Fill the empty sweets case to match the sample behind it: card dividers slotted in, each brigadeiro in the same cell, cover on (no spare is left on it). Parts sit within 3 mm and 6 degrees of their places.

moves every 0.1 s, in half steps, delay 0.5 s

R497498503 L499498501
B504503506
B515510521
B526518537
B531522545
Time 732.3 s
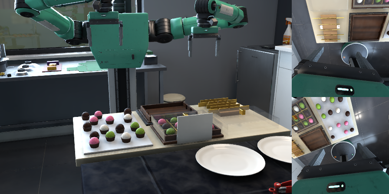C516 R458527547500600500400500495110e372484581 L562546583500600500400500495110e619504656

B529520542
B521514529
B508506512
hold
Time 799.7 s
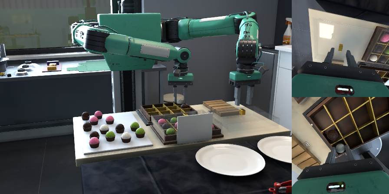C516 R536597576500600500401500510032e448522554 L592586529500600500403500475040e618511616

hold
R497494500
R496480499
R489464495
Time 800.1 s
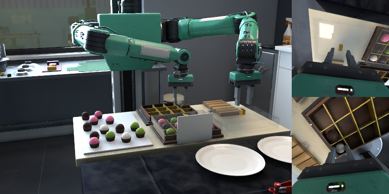C516 R536598576500600500401500510032e448522554 L592586529500600500403500475040e618511616

R464458483
R438460469
R420476460
R414490454e416488484
R414500454e415490488
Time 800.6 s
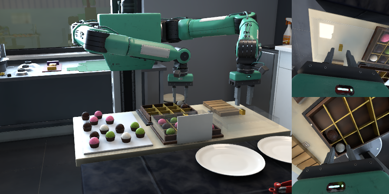C516 R536596576500600500401500510039e447521554 L592586529500600500403500475040e618511616

R413502456 L499498501
R411504454
R413502453
R411502454
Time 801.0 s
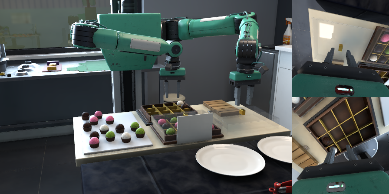C516 R527589571500600500401500510039e434517550 L592586529500600500403500475040e618511616

R411502454
R414502454
R413502453
R411502454e427498519
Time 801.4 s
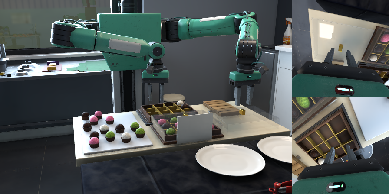C516 R506589558500600500401500510039e414515548 L592587529500600500403500475040e618511616

R413504456e430498522
R418504458e434502523
R427506461e444508521
R447506472e464504515
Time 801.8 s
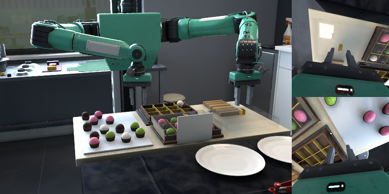C516 R486590547500600500401500510039e394515549 L592586529500600500403500475040e618511616

R466508484
R484504493
hold
hold
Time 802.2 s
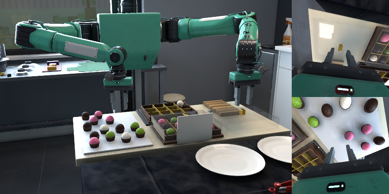C516 R470591538500600500401500510039e378515554 L592587529500600500403500475040e618511616

hold
hold
hold
R500512500
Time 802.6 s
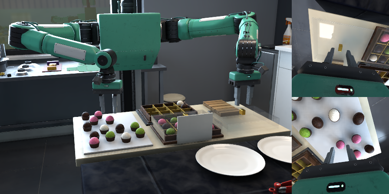C516 R460593532500600500401500510039e371516557 L592586529500600500403500475040e618511616

R500526500
R499530501
R499524501
R500514503
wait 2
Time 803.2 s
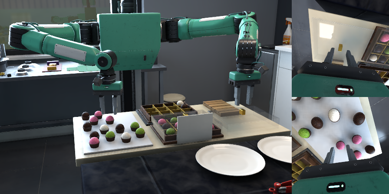C516 R460595532500600500401500510039e372517557 L592586529500600500403500475040e618511616

R499498501499500499497
R499498501499500499496
R499498501500500500497
hold
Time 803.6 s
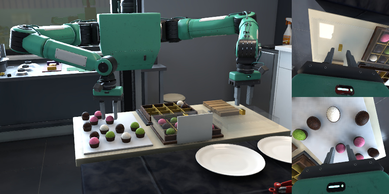C516 R460600532500600500401500510039e372519556 L592586529500600500403500475040e618511616

R499498501500500500497
hold
R501496501
R514486505
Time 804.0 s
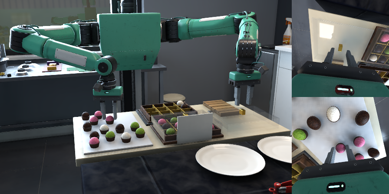C516 R460600532501600499401501510033e372519556 L592586529500600500403500475040e618511616

R531474511
R560470515500500500497
R585474520500500500496
R600478523500500500508e591494471
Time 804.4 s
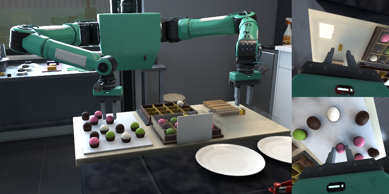C516 R460600532500600500401500510031e372519556 L592586529500600500403500475040e618511616

R602482523e596490475
R601482524
R603482526
R601482524
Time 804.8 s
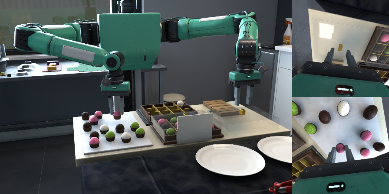C516 R467595534500600500401500510030e378518554 L592586529500600500403500475040e618511616

R601484524
R601484524
R601484524
R598484524
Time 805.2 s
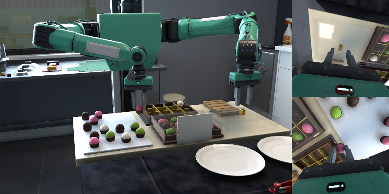C516 R493591540500600500401500510030e399516549 L592587529500600500403500475040e618511616

R594486523
R575496519
R557506516
R543516510
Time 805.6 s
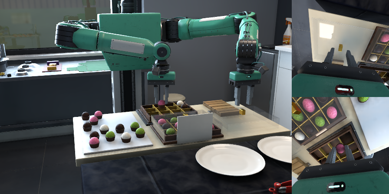C516 R516588545500600500401500510030e421516548 L592586529500600500403500475040e618511616

R534524508
R521532507
R514536505
R506534503
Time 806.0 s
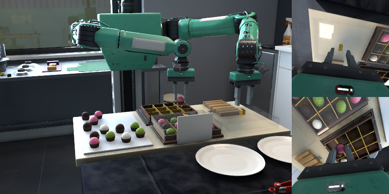C516 R535586550500600500401500510030e441517552 L592587529500600500403500475040e618511616

R500530503
R499518501
hold
hold
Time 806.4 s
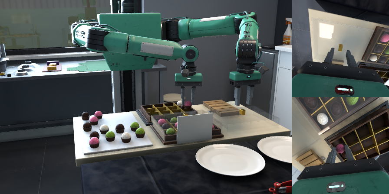C516 R542593552500600500401500510030e449521554 L592586529500600500403500475040e618511616

hold
R496496502500500500510
R497498503500500500509
R499498501
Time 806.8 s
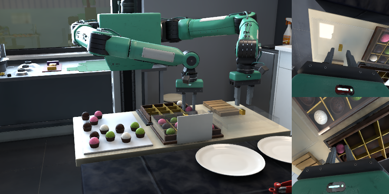C516 R543598552500600500401500510030e451524555 L592586529500600500403500475040e618511616

hold
R496488502
R493470499
R477456486
R451456470
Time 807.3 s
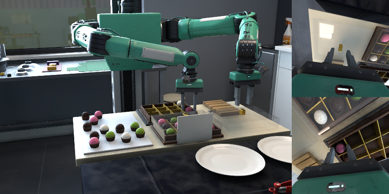C516 R543598552500600500401500510039e451524555 L592586529500600500403500475040e618511616

R430468455e436478480
R418484447e426484482
R414496446 Le496504493
R414502446
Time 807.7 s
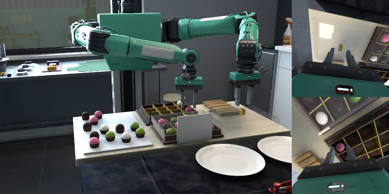C516 R542594551500600500401500510039e450523555 L592586529500600500403500475040e618511616

R414500446
R411506446
R414504443
R414504443
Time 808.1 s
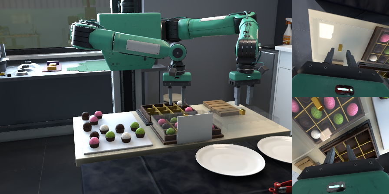C516 R527589541501600500401501510039e436517550 L592587529500600500403500475040e618510616

R415504447
R421506450
R437508459
R455510474
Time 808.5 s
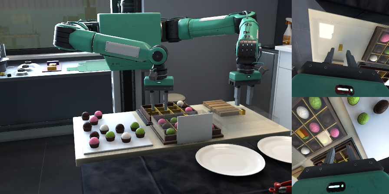C516 R508590528501600500401501510039e419517548 L592586529500600500403500475040e618510616

R477508489
R490504496
hold
hold
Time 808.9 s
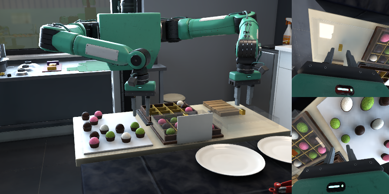C516 R491591515500600500401500510039e405518548 L592586529500600500403500475040e618510616

hold
hold
R499512501
R499526501
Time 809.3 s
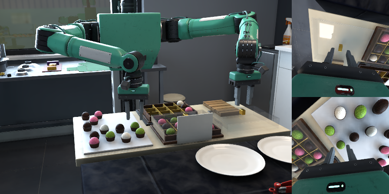C516 R486593512500600500401500510039e401519548 L592586529500600500403500475040e618510616

R499528501
R499522501
R497514503
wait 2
R499498501500500500497
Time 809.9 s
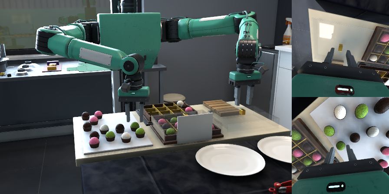C516 R486596512500600500401500510039e401521548 L592586529500600500403500475040e618510616

R499498501500500500496
R499498501500500500497
hold
R499498501499500499497
